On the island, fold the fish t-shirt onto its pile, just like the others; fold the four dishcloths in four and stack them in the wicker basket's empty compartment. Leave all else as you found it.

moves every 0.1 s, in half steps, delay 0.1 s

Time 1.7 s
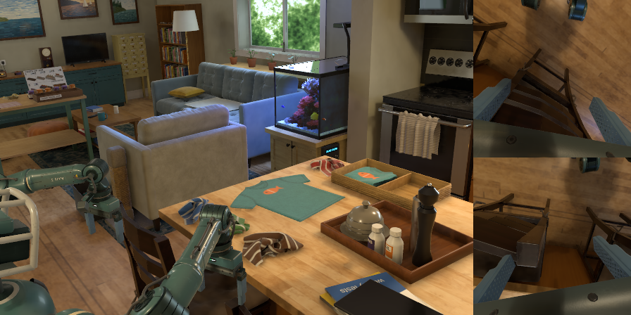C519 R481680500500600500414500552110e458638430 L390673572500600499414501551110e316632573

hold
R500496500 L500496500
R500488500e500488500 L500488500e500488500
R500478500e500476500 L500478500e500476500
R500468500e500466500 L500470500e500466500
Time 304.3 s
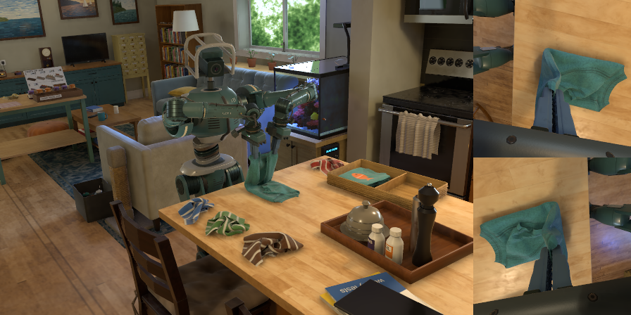C519 R512672726503598522440484578004e436608705 L534672742478597505556516419003e578619807

R529520462 L529520462
R530520464502498502500e531516504 L529520462502500502500
R528524466503498504500e534518506 L528524466504500501500
R526528466505500503500e529524504 L526530468505500503500
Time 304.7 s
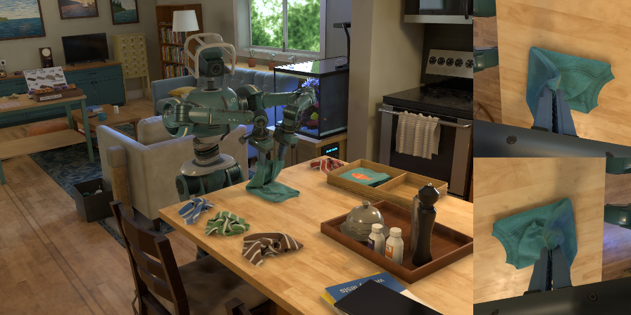C519 R518677718500597525440480577004e443613705 L540677734476597507556520419003e575623801

R524532469504500501500e531526504 L524534469
R525532471502500502500 L524532469502500502500
R525530471502500502500 L524532469504500501500
R524532469502498502500 L522534469505502503500
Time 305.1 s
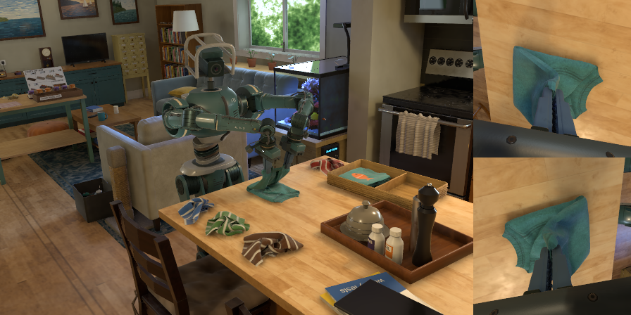C519 R523684711499596527440477577004e451619707 L546684727474596510555523420003e571628795

R525540471505498503500 L521542471
R523548473 L521548473502500502500e473522469
R522550475502500502500 L522550475504500501500
R520550476502500502500 L520550476502500502500
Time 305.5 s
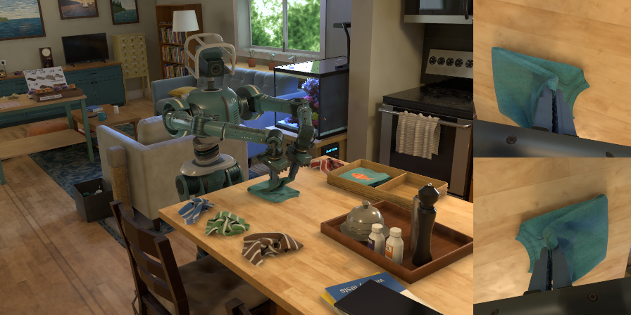C519 R528694705496595530440474575004e460629710 L551694721472595513554527420003e564634788

R516550478502500502500 L514552479500500502500
R511548484 L511548484
R507530493 L507530493
hold
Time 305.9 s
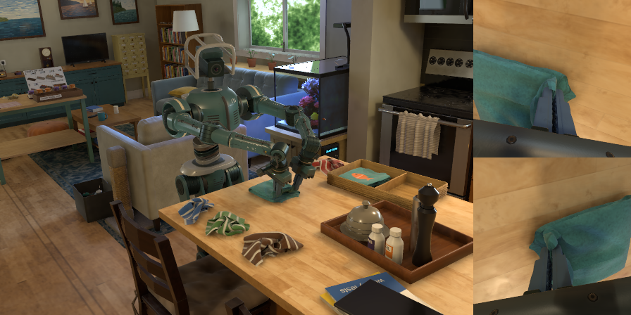C519 R531703701496595531440472575004e466636714 L554703717471595513553527420003e559640783

hold
L500498500
R500500498
hold
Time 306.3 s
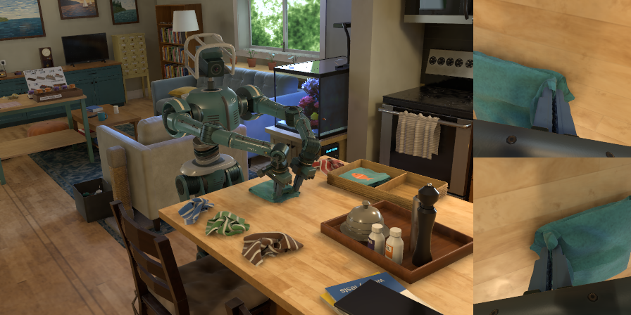C519 R531703701496595531440473575004e466636714 L554703717472595513553527420003e559640783

hold
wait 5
R500500500500500500540 L500500500502500500540
R500500500500500500540 L500500500502500500540
R500500500500500500540 L500502500500500500540
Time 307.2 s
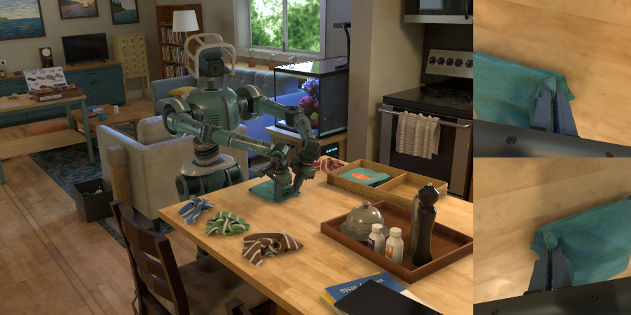C519 R531703701496595531440473575011e466636714 L554703717472595514553528420014e558640783

R500500500500500500538 L500502500500500500535
L500500500
hold
hold
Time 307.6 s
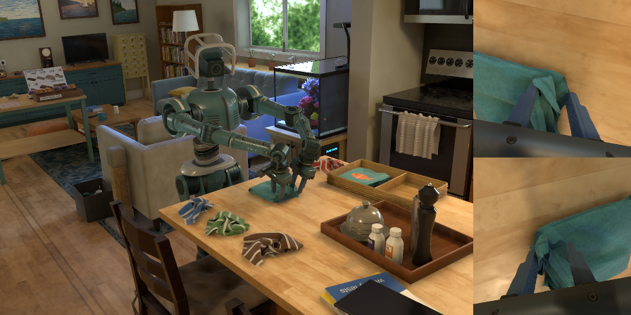C519 R531703701496595531440473575047e466636714 L554703717472595514553528420050e558640783

hold
R500500498498500500500 L502500500498500498500
R500502492491502498500 L506502497495500493500
R500504488485502497500 L509504494493498487500
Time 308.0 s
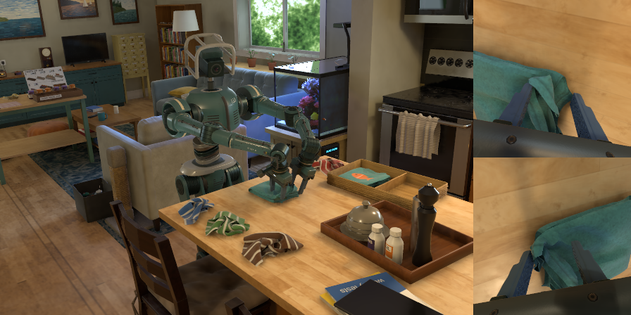C519 R531703701496595530440474576054e465636714 L554703717473595513554526420054e560640784

Re491482494
hold
R502500500
R500500498498500500500 L502500500
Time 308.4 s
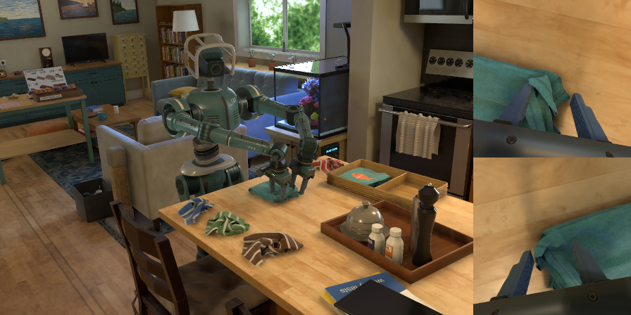C519 R531703699497597524440479577054e464634713 L555704717478597510556522420054e560639784

hold
R500500500
hold
hold
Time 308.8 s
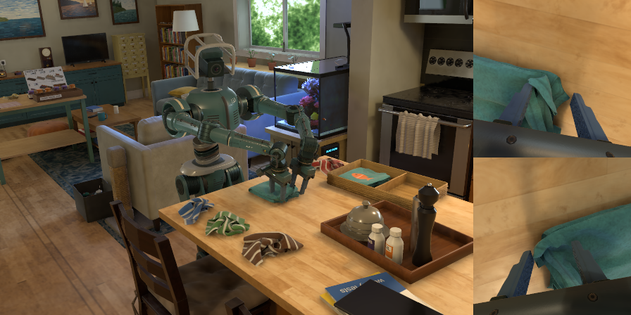C519 R531703699497597523440480577054e464634713 L555704717478597510556522420054e560639784

R500500500
hold
L500500500497500496500
L502500498490498492500
L503500495486498491500
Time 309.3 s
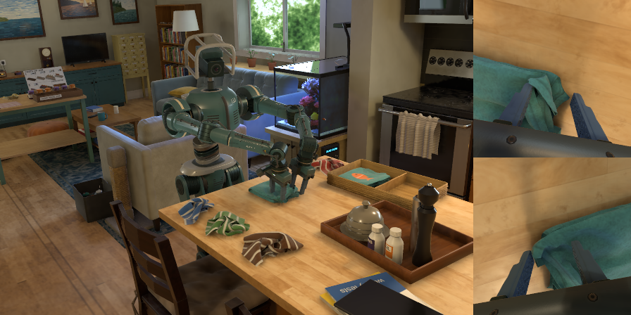C519 R531704699497597523440480577054e464634713 L555704716481598507557517420054e562638786

L501500496486498491500
L503500493486498491500e520486520
L507500486486498491500
L512500479486498489500
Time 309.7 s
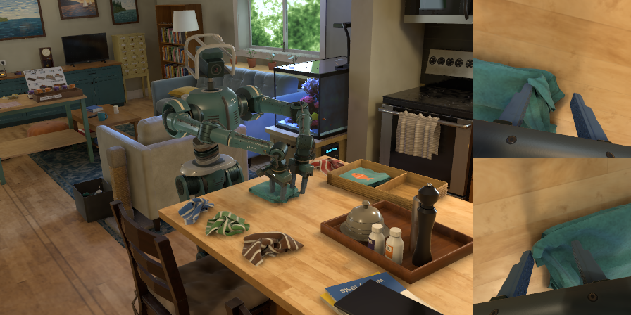C519 R531704699497597523440480577054e464634713 L556704715488599496559504419054e567636790

L512500479484498489500
L512500479486498491500
L514500479488498492500
L514498479488498492500
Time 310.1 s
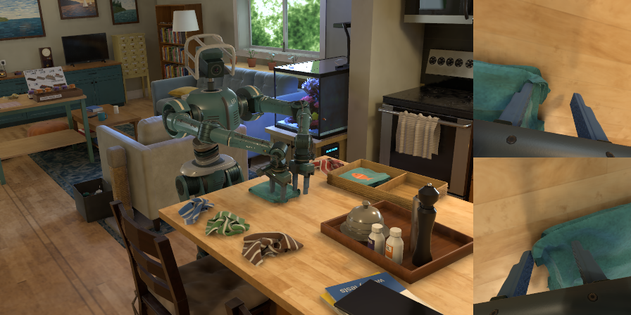C519 R531703699497597523440480577054e464634713 L559704710496599486560491420054e567635791

L512498479488498492500
L511492484491498494500
L510478490500500498500e493482495
L506472501509502504500
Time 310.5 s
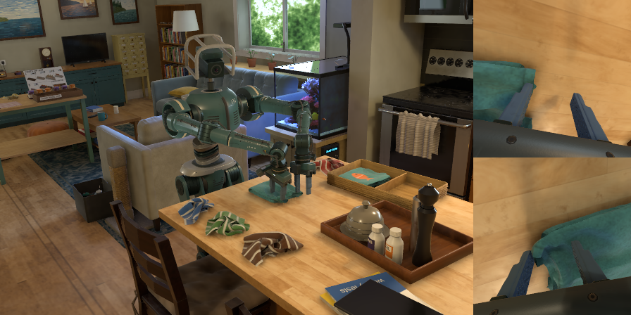C519 R531703699497597523440480577054e464634713 L562702707500598481560485422054e567633790

L493484514517502513500
L482498524522504518500
L481502528524504518500
L481500528526504517500
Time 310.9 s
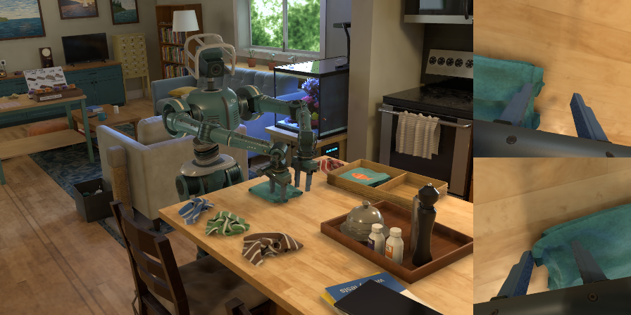C519 R531704699497597523440480577054e464634713 L559699711488599495559503419054e564634787

L483500528526504517500
L484500522521504514500
L492500512
L499500504502500502500
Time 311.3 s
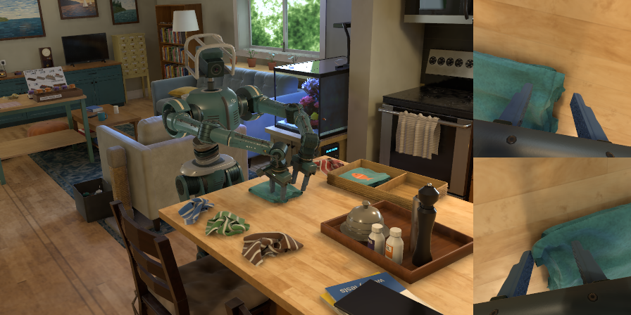C519 R531704699497597523440480577054e464634713 L556699715478597510556521419054e559637783

hold
hold
R503500495500500500494 L500508500500500498494
R505500493498500500500 L500516500
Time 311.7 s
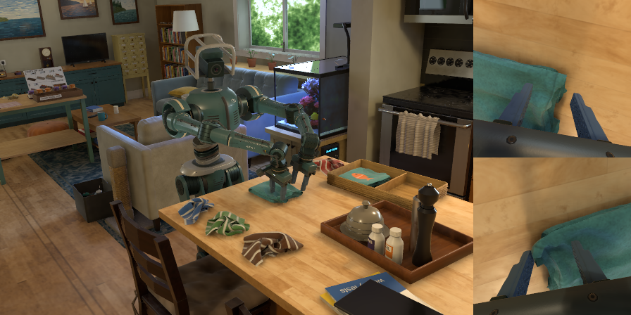C519 R531703699497597523440480578054e464634713 L556700715479597510556521420053e560637784

R507500493 L500518500500500498500
R507500493496500501500 L498518498499500496500
R505508495 L498518500
R501516496 L500518500
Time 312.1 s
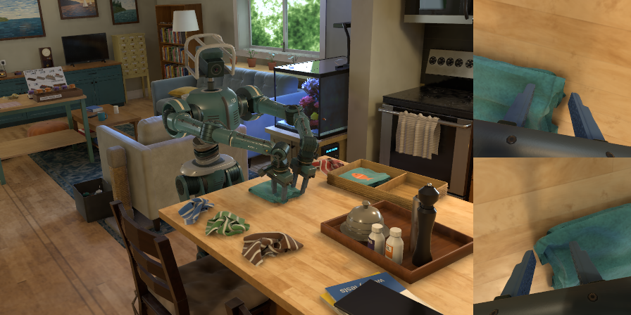C519 R533704697497598521440481578048e467635715 L556704715481598510556519419048e559639784

R500520498 L502518500
R500520500 L500518500
R500518502 L498518500
R500516500 L500516500
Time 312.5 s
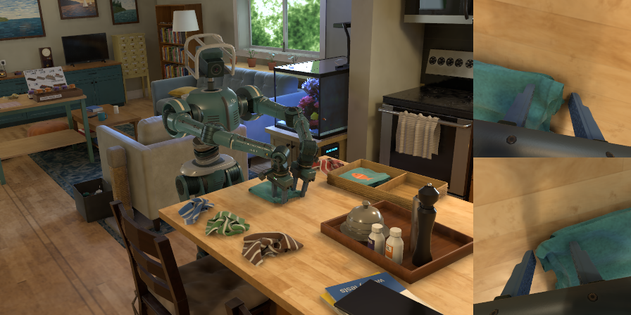C519 R532708697497598521440481578048e467638715 L556707715481598510556519420047e559641783

R502512500 L500514500
hold
R502504500
Re504494501
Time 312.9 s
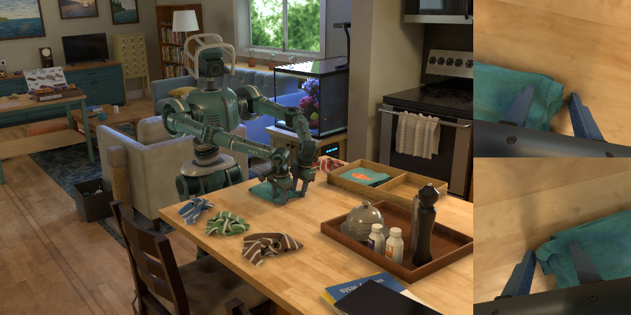C519 R532709697497598521440482578048e467639715 L556707715481598509556518419047e559641783

hold
hold
hold
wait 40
R500504500502500500492 L498512502503500504492
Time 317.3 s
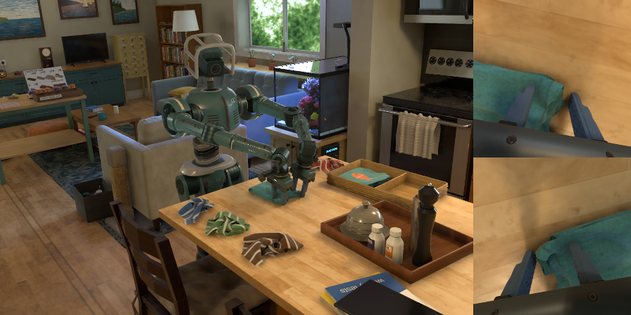C519 R532709697497598521440482578048e468638716 L556707715481598509557518420047e559641783

R498504502504500501500 L496512503505500503500
R499504504505500503500 L497510505505500503500
R497504505503500504492 L492508510505502505492
R495504507505500503500 L490508512507502507500
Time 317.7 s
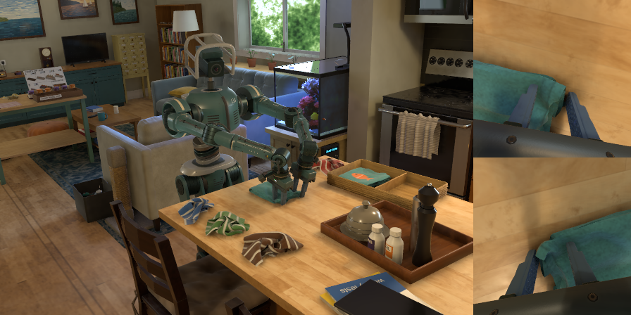C519 R532709698495597523441479578033e468638716 L556708715480597510556520420034e558641783

R493502507505500503500 L490508512507500507497
R495504507505498503500 L492508510507500505500
hold
hold
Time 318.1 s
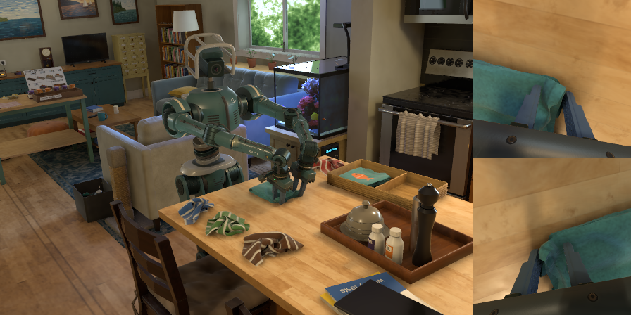C519 R531709698494597525441476577032e469639717 L555707716478597513556523420032e557642782

hold
R499504504500500500490 L493510507502500502468
R497506507500500500490
R495504507502500500490 L494508509
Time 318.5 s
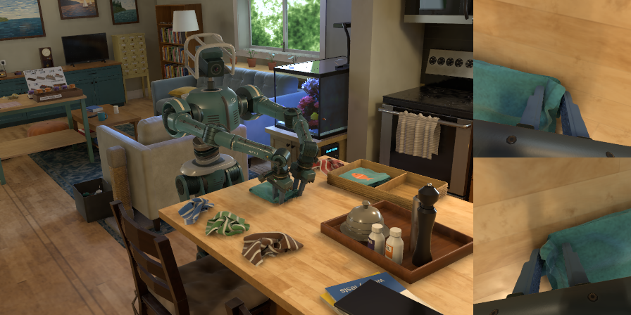C519 R531710699494597524440477577023e468639716 L554708717478597513556523420014e558642783

R497504505502500502490
R498504502500500502490 L499510504
R498506502500500500493 L497510505
R496506503500500500493 L497510505
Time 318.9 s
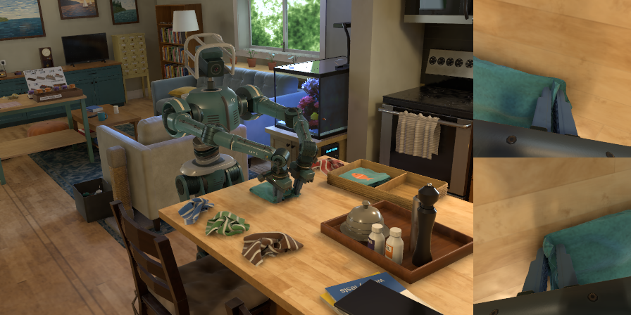C519 R530710700494597525441476577009e467638715 L554708718478597513556524420005e559642784

R496506503 L497510505
hold
hold
hold
R498496502 L497500505
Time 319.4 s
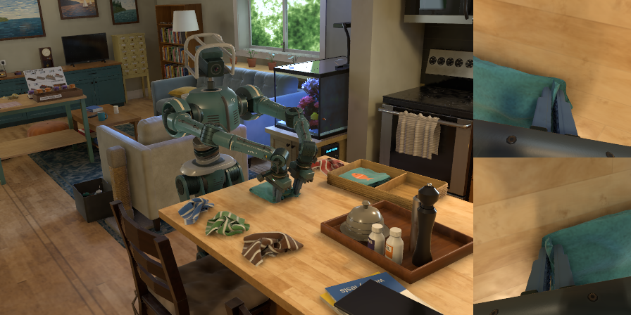C519 R530710701494597525441476577008e467638715 L554708718478597513556524420005e559642784

R497484505 L495492507e509486506
R495478505 L497484507
R495474505 L499478504
R495474505 L496478503
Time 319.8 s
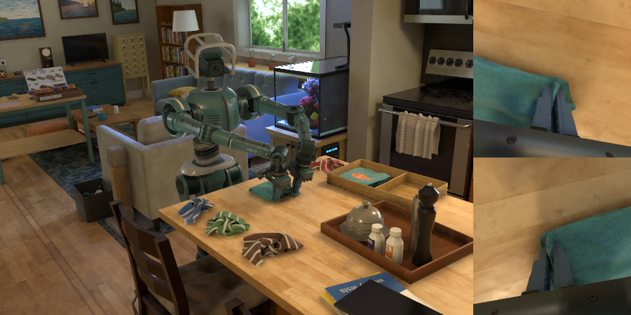C519 R529706702493597525441476577007e464634713 L553705719478597514556524420005e561639785

R497474505 L496478503
R497476505 L497478505
R497478505 L497480505
R498486502
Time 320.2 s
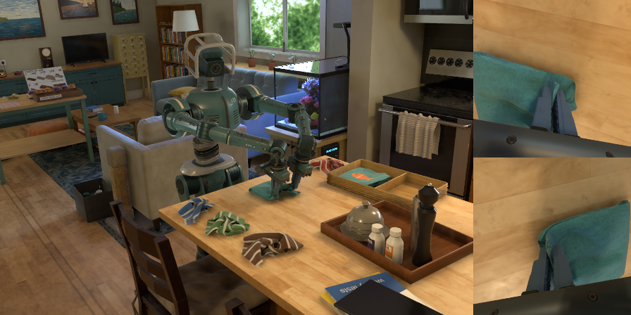C519 R528701703493597525441476577007e462631711 L552700720478596514556524420005e563636787

L500498500
hold
R500500500 L500500500
hold
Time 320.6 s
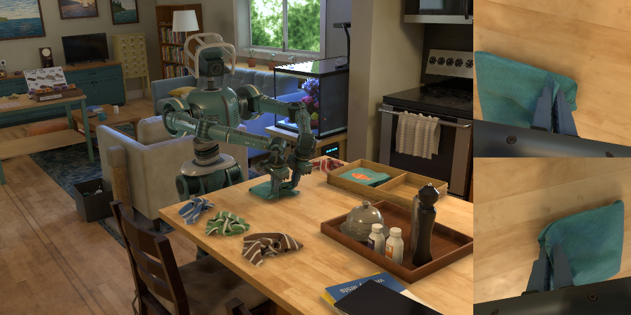C519 R528699703493596525441476577007e462631711 L552699720477596514556524420005e563636787

L500506500497500496500
L502514498493500493500
L502516498489498494500
L504518499489498494500
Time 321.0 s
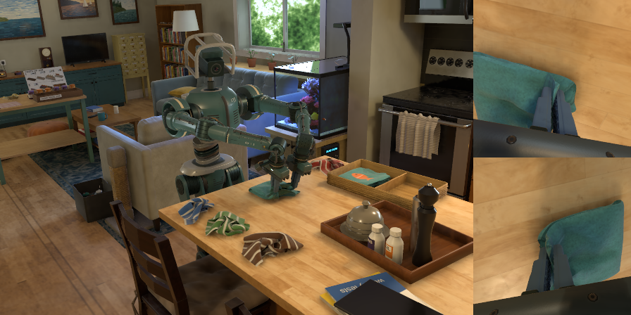C519 R528699703493596525441476577007e462631711 L552702720481598509557518420005e565636789

L502512500491500496500
hold
L500500500500500498500
L500500500
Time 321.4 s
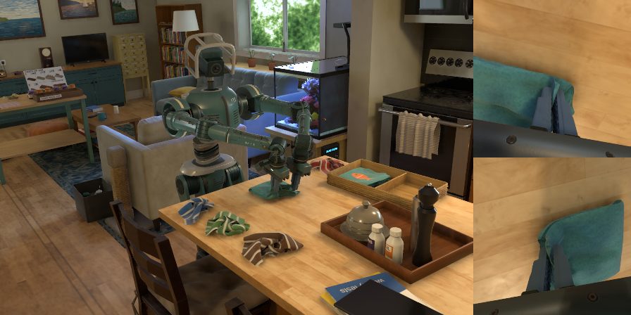C519 R528699703493596525441476577007e462631711 L553703720483598505557514419005e567636790

hold
L500500500500500500535
hold
hold
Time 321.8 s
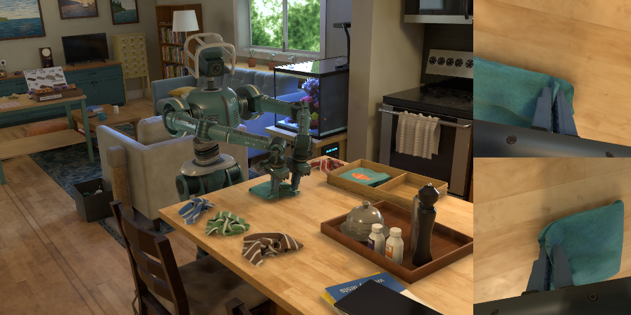C519 R528699703493596525441476577007e462631711 L552703720484598506557514419015e567636790

hold
hold
hold
hold
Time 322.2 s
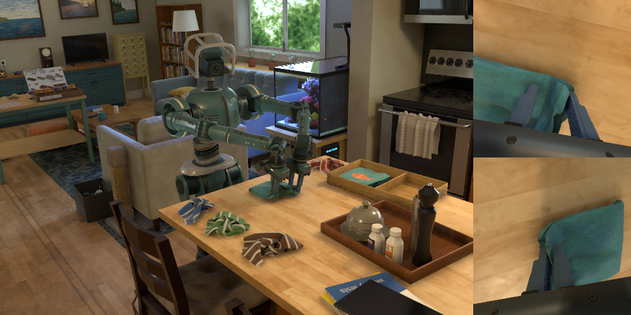C519 R528699703493596525441476577007e462631711 L552703720484598506557514419040e567636790

hold
L502502498495498497500
L505504493486498491500
L510502490483498487500e515484515
L513500485486496489500e508486509
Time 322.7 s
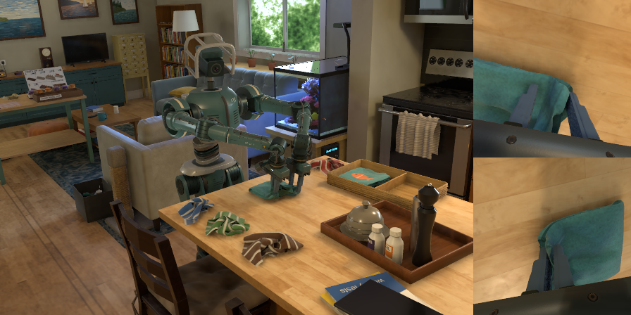C519 R528699703493596525441476577007e462631711 L553704719488599499559506419040e569635793

L512500479488494492500e503496504
L514500479489494494500e500494502
L515500481488494492500e502496500
L515500483491492494500e497498496
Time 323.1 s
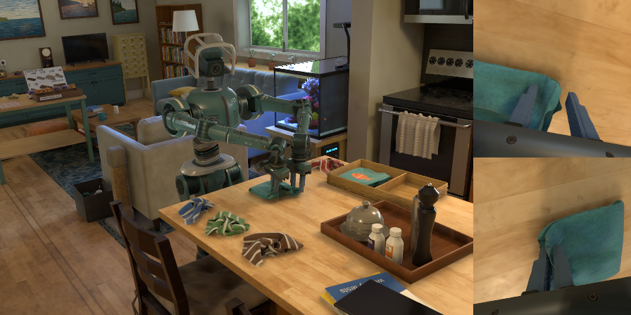C519 R528699703493596526441476577007e462631711 L557704715495599489562495422040e569633793

L515500483493492495500e498498498
L515500481493492493500
L509500486495494495500
L505500495
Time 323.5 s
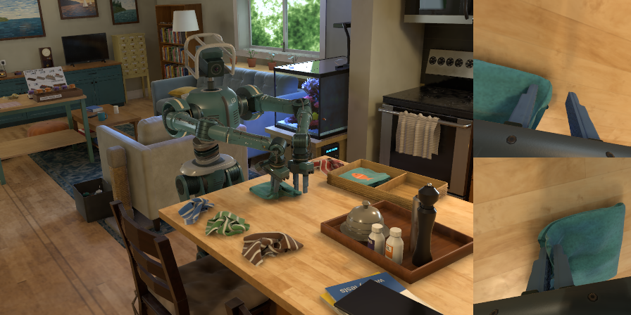C519 R528699703493596525441476577007e462631711 L560704711501599483566487426040e569633792

hold
L500500500
hold
L500498500500498500508
L502492502502490502500
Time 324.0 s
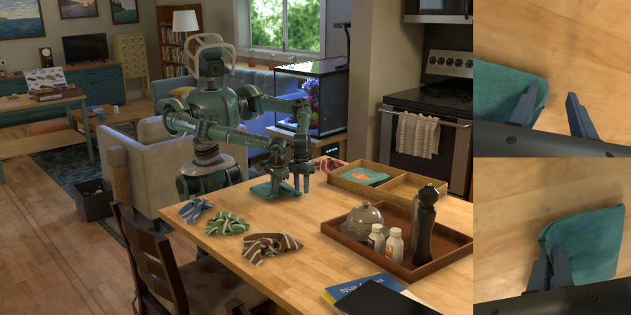C519 R528699703493596525441476577007e462631711 L560704711501599483567487427040e569633792

L505484503505482505500
L505480503507478507500
L503482506508478509500
L496490509508480511500
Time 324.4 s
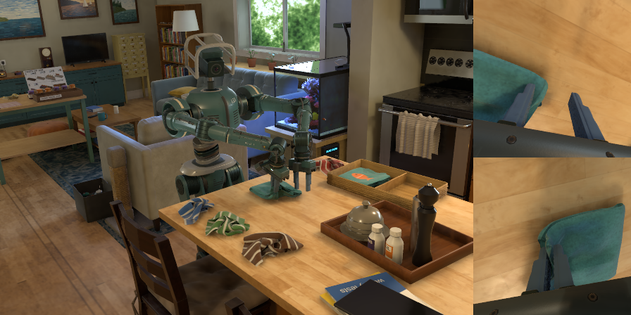C519 R528699703493596525441476577007e462631711 L561700711499599487576492436048e568632791

L492498512511482514500
L490502512513482516500
L490502512513482516500
L488502513511482516500
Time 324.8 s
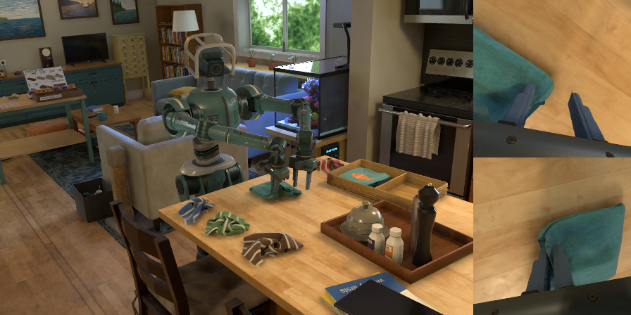C519 R528699703493596525441476577007e462631711 L559700714490599495585506448048e567634790

L489500514511482514500
L491500514511482514500
L492500510511482514500
L493502505508490509500
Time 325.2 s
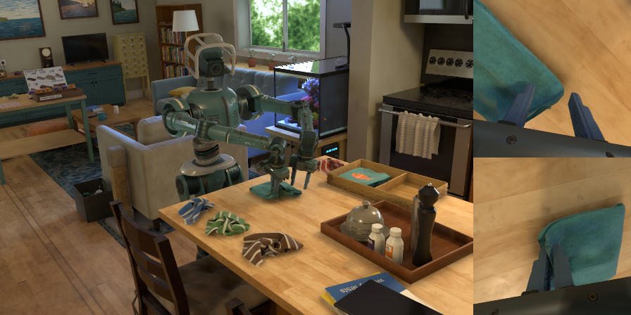C519 R528699703493596525441476577007e462631711 L557700717479598501590520461048e567636790

hold
hold
hold
L501506494499500496500
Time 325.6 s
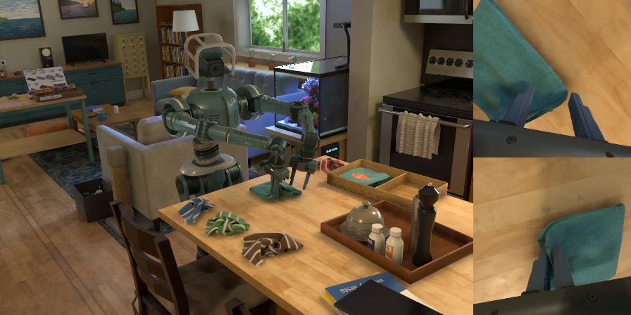C519 R528699703493596525441476577007e462631711 L556700717476597502590523464048e566636790

L499512486501500494500
L498516482503500493500
L499518484502500491500
L498518490
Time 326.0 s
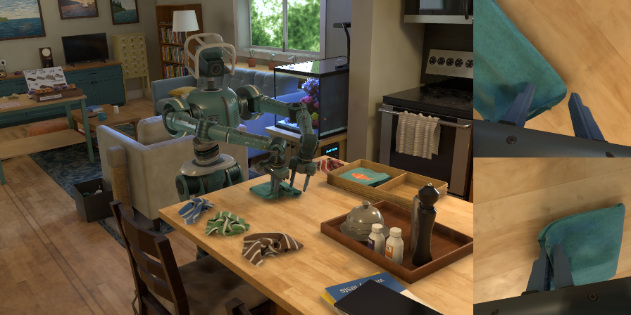C519 R528699703493596525441476577007e462631711 L556702714481598503591519464048e562637785

L499516496
L500516500
L500514500
L500514500e498500498
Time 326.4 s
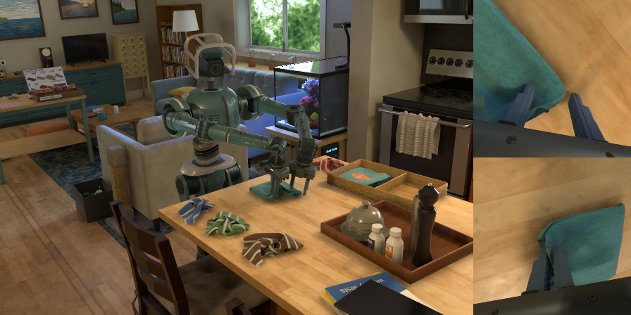C519 R528699703493596525441476577007e462631711 L556706713482598504592518464048e561639785

L500514500
L500508500
L500506500
hold
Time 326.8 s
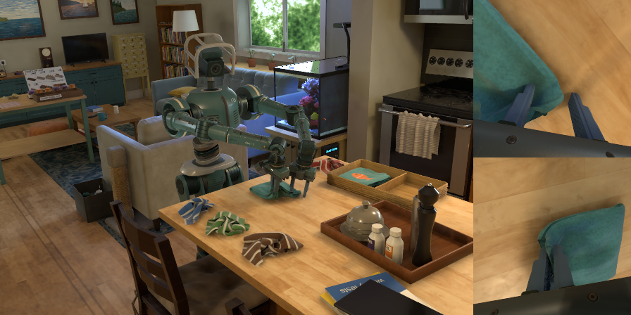C519 R528699703493597525441476577007e462631711 L556708713483598503592517464048e560639784

hold
L496506503501500504483
R500500500 L493506504504500507500
L489506504504500511500
L485504505505500513500
L491504504504500509500
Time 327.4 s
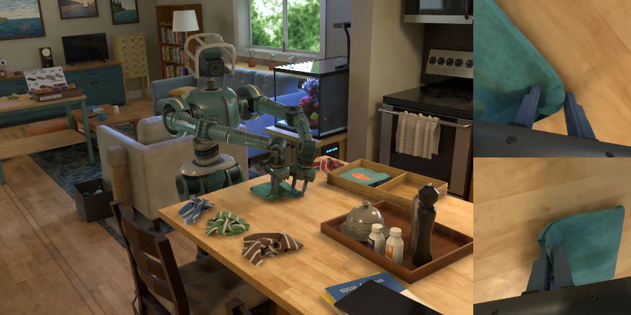C519 R528699703493596525441476577007e462631711 L555708714477597505591523465032e560641784

hold
hold
L491506504504500507490
L489506506504500511490
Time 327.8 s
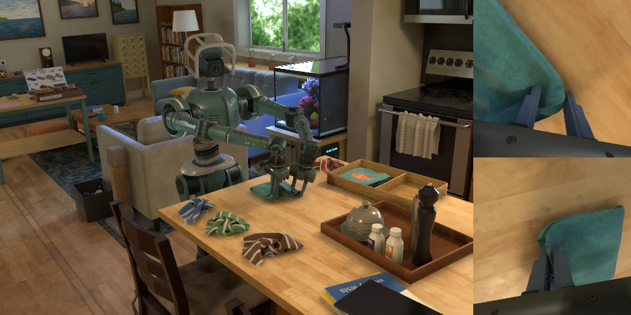C519 R528699703493596525441476577007e462631711 L554707714475597506590526465032e559641783

L487508507505502513490
L491508504506502511495
L493508504504500507500
hold
